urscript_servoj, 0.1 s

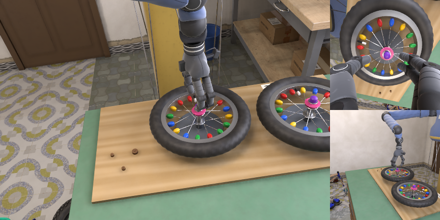R joints 83 33 -107 111 -72 -14 159, 640 -114 161, 1 0 -100, 99 14 1, 73, tips 0 -49 174, 15 47 175, -15 46 176. Torso joints 878. Camera 1359 -313 789, -74 9 -67, 22 97 -11
servoj([1.4496, 0.5747, -1.8689, 1.9426, -1.2639, -0.2367, 2.7783])
rq_move(133)
set_thumb([0.000, -0.049, 0.174])
set_index([0.015, 0.047, 0.175])
set_middle([-0.015, 0.046, 0.176])
set_torso([0.878])

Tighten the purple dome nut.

servoj([1.5254, 0.5761, -1.8782, 1.9816, -1.2806, -0.1729, 2.8177])
rq_move(121)
set_thumb([0.000, -0.053, 0.177])
set_index([0.015, 0.050, 0.178])
set_middle([-0.015, 0.051, 0.178])
